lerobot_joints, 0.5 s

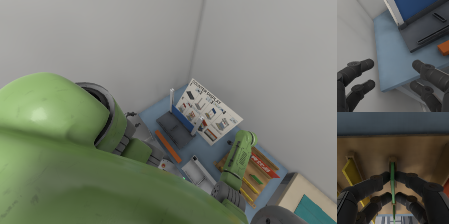R joints 6 -19 44 67 18 -120 56, 391 -329 37, -16 -37 -91, 92 -39 0, 2, tips 18 -9 147, 18 9 147, -18 10 146, -18 -9 147. L joints 93 -28 28 92 112 -140 10, 271 400 127, 82 -25 -52, -52 -70 -49, 57, tips 19 36 146, 18 -36 146, -18 -36 147, -18 36 146. Torso joints 821. Base. Camera 89 33 840, 43 24 -87, 49 -87 0
{"right_j1.pos": 6.3, "right_j2.pos": -19.4, "right_j3.pos": 43.5, "right_j4.pos": 66.5, "right_j5.pos": 17.8, "right_j6.pos": -120.0, "right_j7.pos": 55.7, "right_grip.pos": 2, "right_thumb_x.pos": 18.4, "right_thumb_y.pos": -9.3, "right_thumb_z.pos": 146.8, "right_index_x.pos": 18.4, "right_index_y.pos": 9.1, "right_index_z.pos": 147.3, "right_middle_x.pos": -18.4, "right_middle_y.pos": 10.3, "right_middle_z.pos": 146.4, "right_ring_x.pos": -18.4, "right_ring_y.pos": -8.6, "right_ring_z.pos": 146.9, "left_j1.pos": 93.3, "left_j2.pos": -27.6, "left_j3.pos": 28.1, "left_j4.pos": 92.1, "left_j5.pos": 111.5, "left_j6.pos": -139.6, "left_j7.pos": 10.3, "left_grip.pos": 45, "left_thumb_x.pos": 18.8, "left_thumb_y.pos": 36.2, "left_thumb_z.pos": 146.3, "left_index_x.pos": 18.4, "left_index_y.pos": -36.4, "left_index_z.pos": 146.4, "left_middle_x.pos": -18.4, "left_middle_y.pos": -36.2, "left_middle_z.pos": 146.7, "left_ring_x.pos": -18.4, "left_ring_y.pos": 35.8, "left_ring_z.pos": 146.3, "t1.pos": 821.0, "forward.pos": 0.0, "left.pos": 0.0, "turn_left.pos": 0.0}

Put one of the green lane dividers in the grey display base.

{"right_j1.pos": 3.3, "right_j2.pos": -22.6, "right_j3.pos": 47.2, "right_j4.pos": 69.1, "right_j5.pos": 19.8, "right_j6.pos": -124.5, "right_j7.pos": 58.4, "right_grip.pos": 0, "right_thumb_x.pos": 18.4, "right_thumb_y.pos": 2.0, "right_thumb_z.pos": 141.7, "right_index_x.pos": 18.4, "right_index_y.pos": -8.3, "right_index_z.pos": 139.3, "right_middle_x.pos": -18.4, "right_middle_y.pos": -5.0, "right_middle_z.pos": 139.9, "right_ring_x.pos": -18.4, "right_ring_y.pos": 8.0, "right_ring_z.pos": 139.1, "left_j1.pos": 93.3, "left_j2.pos": -27.6, "left_j3.pos": 28.1, "left_j4.pos": 92.0, "left_j5.pos": 111.6, "left_j6.pos": -139.6, "left_j7.pos": 10.3, "left_grip.pos": 45, "left_thumb_x.pos": 18.8, "left_thumb_y.pos": 36.3, "left_thumb_z.pos": 146.3, "left_index_x.pos": 18.4, "left_index_y.pos": -36.1, "left_index_z.pos": 146.3, "left_middle_x.pos": -18.4, "left_middle_y.pos": -35.9, "left_middle_z.pos": 146.6, "left_ring_x.pos": -18.4, "left_ring_y.pos": 35.7, "left_ring_z.pos": 146.4, "t1.pos": 821.0, "forward.pos": 0.0, "left.pos": 0.0, "turn_left.pos": 0.0}
